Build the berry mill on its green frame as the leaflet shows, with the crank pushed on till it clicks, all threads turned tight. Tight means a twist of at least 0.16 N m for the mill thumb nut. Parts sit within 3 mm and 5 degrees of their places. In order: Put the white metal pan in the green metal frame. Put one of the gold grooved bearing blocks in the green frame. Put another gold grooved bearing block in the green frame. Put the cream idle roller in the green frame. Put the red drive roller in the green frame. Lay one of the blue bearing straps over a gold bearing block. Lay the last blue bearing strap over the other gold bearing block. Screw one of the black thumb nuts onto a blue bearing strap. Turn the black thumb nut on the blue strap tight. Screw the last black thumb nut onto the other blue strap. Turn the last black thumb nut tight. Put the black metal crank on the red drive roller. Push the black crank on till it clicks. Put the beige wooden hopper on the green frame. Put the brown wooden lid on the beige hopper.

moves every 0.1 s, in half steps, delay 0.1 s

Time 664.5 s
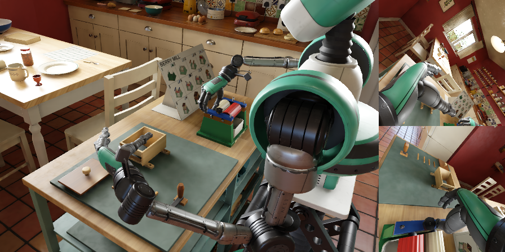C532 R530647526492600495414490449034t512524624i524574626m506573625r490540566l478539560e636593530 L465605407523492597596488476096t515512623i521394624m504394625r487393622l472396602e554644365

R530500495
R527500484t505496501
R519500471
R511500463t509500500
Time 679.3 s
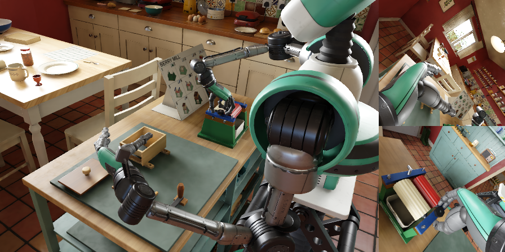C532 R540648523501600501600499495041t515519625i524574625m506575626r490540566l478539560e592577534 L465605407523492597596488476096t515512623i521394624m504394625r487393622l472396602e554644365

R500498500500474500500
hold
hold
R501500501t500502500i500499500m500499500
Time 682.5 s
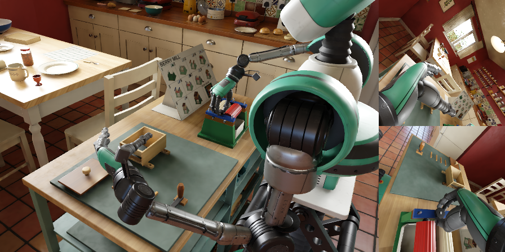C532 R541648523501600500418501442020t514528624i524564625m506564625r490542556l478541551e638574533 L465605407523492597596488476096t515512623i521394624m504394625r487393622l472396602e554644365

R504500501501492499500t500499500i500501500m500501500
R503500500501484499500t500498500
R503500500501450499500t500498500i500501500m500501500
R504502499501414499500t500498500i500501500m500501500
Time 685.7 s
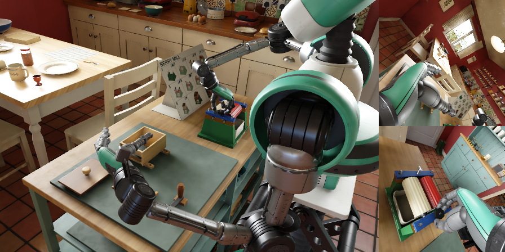C532 R542648523501600501599499511026t515523624i524565626m506563626r490540566l479539559e591571534 L465605407523492597596488476096t515512623i521394624m504394625r487393622l472396602e555644365

R500500500501596501500t502521495i499489497m499492496r500500497l500500498
R500500500500600500500t503529490i498485495m499487493l501500497e527510507
R501500501499600501500t503524492i498488496m499489495r500500497
R501500501500600503500t504525492i498488496m500488495r500500497l501501497
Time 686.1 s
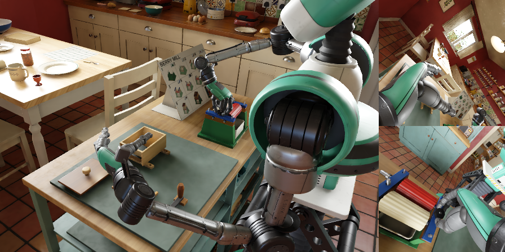C532 R542648523501600501584500446021t514527624i524562625m506562625r490540563l479539557e594573535 L465605407523492597596488476096t515512623i521394624m504394625r487393622l472396602e554644365

R501500501500600503500t505526491i498487495r500500497
R501500501500600503500r500500497l500500498
R503500503500598503500i497487496r500500497l500500498
R503500503501598501500
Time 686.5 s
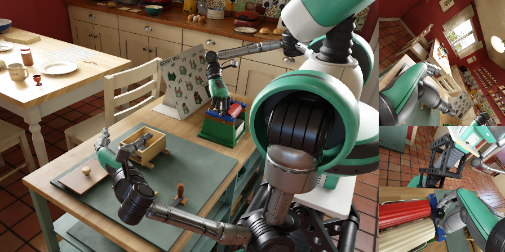C532 R541648523501600501519501402020t513527624i524562625m506563625r490540559l479539554e611575537 L465605407523492597596488476096t515512623i521394624m504394625r487393622l472396602e555644365

R504500501501600501500e589492498
R506500503500600503500i498486495m499487494r500501498l500501498
R506500503500600503500
R506502503501600501500
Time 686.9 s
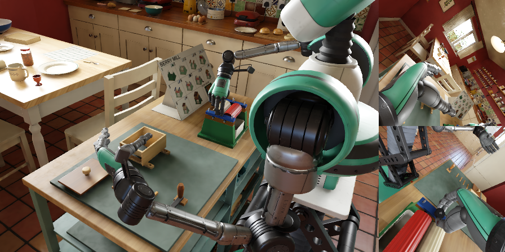C532 R541648523501600500457501410020t513528624i524563625m506563625r491540558l479540552e624574537 L465605407523492597596488476096t515512623i521394624m504394625r487393622l472396602e555644365

R506502503501598501500t506525492m500486494r499501499l500501499
R506500503503592503500
R506500500503562503500
Ri497484494r500502499
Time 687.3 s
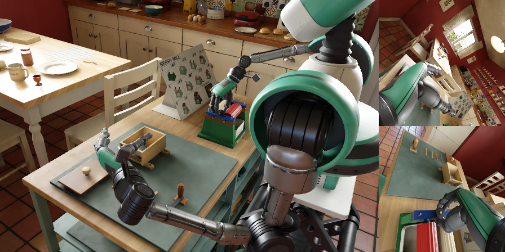C532 R541648523501600500410501456020t515528624i524564625m506563625r490541556l478541551e639574532 L465605407523492597596488476096t515512623i521394624m504394625r487393622l472396602e554644365

R506500500500504500500
hold
hold
R506500500503496500500t504519494i497487496m499489495
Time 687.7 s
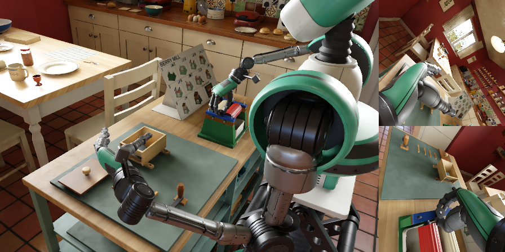C532 R541648523500600500408500461020t515528624i524564625m506563625r490543556l478541551e642574532 L465605407523492597596488476096t515512623i521394624m504394625r487393622l472396602e555644365

R506502500501494499500t501508498i499495498m500495498
R506502500501492499500t500499500i500501500m500501500
R506500500501484499500
R504502499501452499500t500498500i500501500m500501500
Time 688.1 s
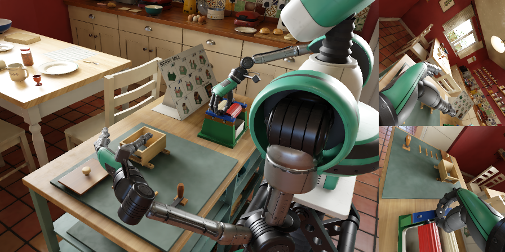C532 R541648524500600500409500458023t515527624i524566626m506565626r490543556l478541551e642574532 L465605407523492597596488476096t515512623i521394624m504394625r487393622l472396602e555644365

R504502499501418499500t500497500i500501500m500501500
R503502497501400499500t500494500i500503499m500504499r500499501l500500501e424498523
R501500499500398497500t500492500i499508499m501509499r500498504l500499503
R500498500499398499500i499507500m501509499l501497504
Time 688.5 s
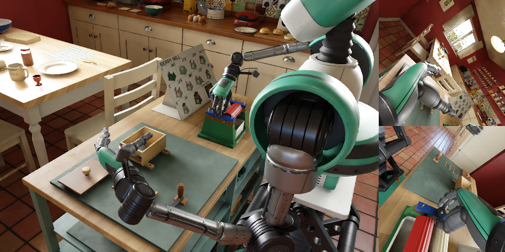C532 R542649524501600501454501411034t515522624i524571625m506571625r490542557l478541552e628574536 L465605407523492597596488476096t515512623i521394624m504394625r487393622l472396602e555644365

R500498497499398499500m500505500r500499507l501498505
R499498499501400499500r500499505l500499503
R499500499501400499500m500498500r500499504l500500502e414500500
R499500499501400499500i500499500r500500502l500500502
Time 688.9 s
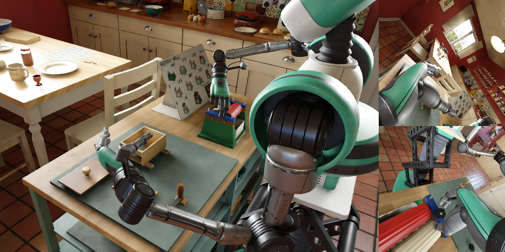C532 R542648524500600501515501401042t516519624i524575625m506576625r490540563l478539556e614575537 L465605407523492597596488476096t515512623i521394624m504394625r487393622l472396602e554644365

R499502499500398497500t498500501r500500502
R499502499500398497500r500500502e432496489
R499502501501400499500l501500502
R499500501501400499500
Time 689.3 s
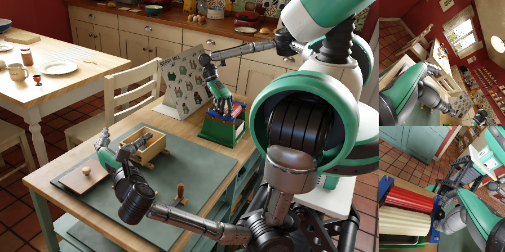C532 R542648523500600500577500436041t515519625i524575625m506575625r490540566l478539558e599575536 L465605407523492597596488476096t515512623i521394624m504394625r487393622l472396602e554644365

R500500500503400497500e465488490
R499498499501400499500
R500498500501406499500
R500502503501440499500i501502500
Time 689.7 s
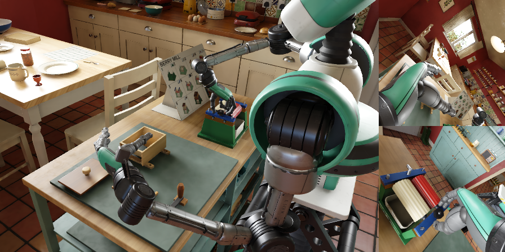C532 R542648523501600500600499502040t515519625i523573625m506575625r490540566l479539559e592572534 L465605407523492597596488476096t515512623i521394624m504394625r487393622l472396602e554644365

R500502503500476500500i501503500
R501502501501496501500
hold
Ri501503501
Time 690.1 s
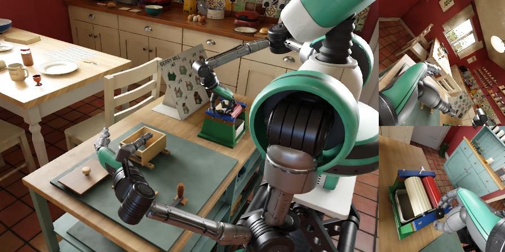C532 R542648524501600501598499520040t515519625i524573625m506575625r490540566l479539559e592572534 L465605407523492597596488476096t515512623i521394624m504394625r487393622l472396602e554644365

Rt500504500i500500501m500497500
Rt500506499i500496500m500495500
R501502501500502500500t500506500i500495500
Rt500505500i500495500m500495500
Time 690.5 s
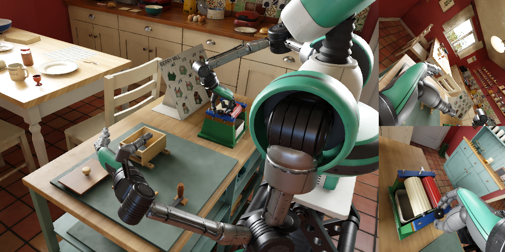C532 R542648524501600501598499520033t515523624i524571625m506571625r490540566l479539559e592572534 L465605407523492597596488476096t515512623i521394624m504394625r487393622l472396602e554644365

R500502500499504501500t500499500i500496500m500495500
R499500499499504501500i500495500m500495500
R501500499500506500500i500495500m500495500
R500500500500508500500i500495500m500495500
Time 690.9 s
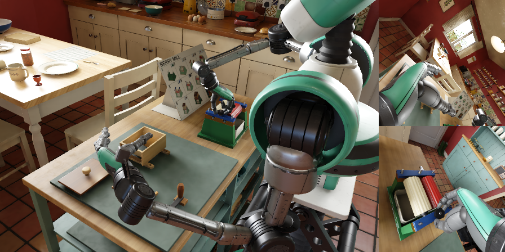C532 R542649523500600501599499517027t514523624i524565625m506565625r490540566l479539559e592572534 L465605407523492597596488476096t515512623i521394624m504394625r487393622l472396602e554644365

R500500500500518500500i500495500m500495500
R500498500500552500500i499500500m500498500e500502500
R500500500500586500500t501511498i499495498m500496498r500500499l500500499
R499500501500602503500t502522494i498490496m499491495r500500497l500500498
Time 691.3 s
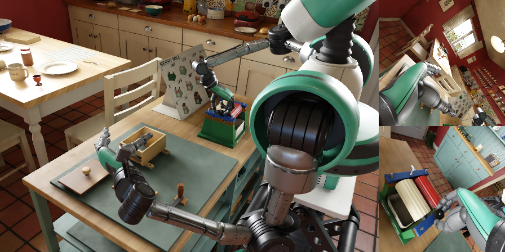C532 R542649523501600501598499482025t514523624i524562625m507563626r490540566l479539559e592573534 L465605407523492597596488476096t515512623i521394624m504394625r487393622l472396602e554644365

R500500500500606503500t503529491i498486495m499486493l500500497e535510510
R500500500500608503500r500500497
R501500501500608503500m499486494r500500497l501501497
R501500501500606503500r500500497e571500511
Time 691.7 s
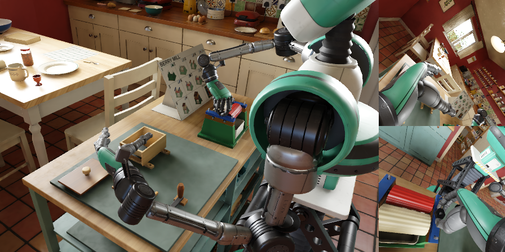C532 R542649523501600501565500424021t513526624i524561625m506562625r490540563l479539556e598575536 L465605407523492597596488476096t515512623i521394624m504394625r487393622l472396602e554644365

R501500501500606503500t506526491i498487495r500500497l501501498
R501500501500608503500r500500497l500500498
R503500503500608503500
R504500504500608503500r500501497l500500498
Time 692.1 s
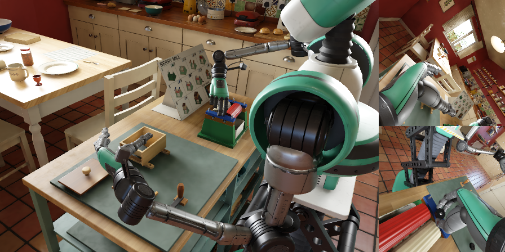C532 R541649523501600501494501400020t513526624i524561625m505562625r491540559l479540554e614575537 L465605407523492597596488476096t515512623i521394624m504394625r487393622l472396602e554644365

R504500504501608501500
R504500504501608501500
R506500503501600501500t506525492i497485495m500484493r499501499l500501499
R506500503501564504500
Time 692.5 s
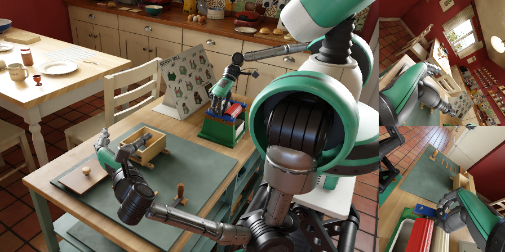C532 R541649523501600500426501432020t514527623i525562625m505563625r491541557l479540552e633575535 L465605407523492597596488476096t515512623i521394624m504394625r487393622l472396602e554644365

hold
Rt504524492i496483494r500502499l500501499
R506500500501500499500
hold
